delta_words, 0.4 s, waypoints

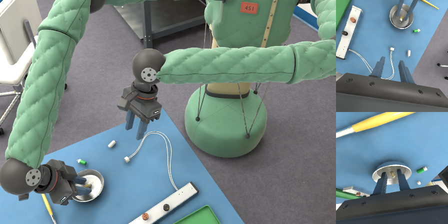R -240 753 351, 42 86 27, -54 0 84, 28. L -95 654 476, -24 94 -24, -70 0 72, 38. Camera 773, 0 77 64, 100 0 0

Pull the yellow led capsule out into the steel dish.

R up 30 tipaway 0 L left 1 up 1 tipaway 0 open 65
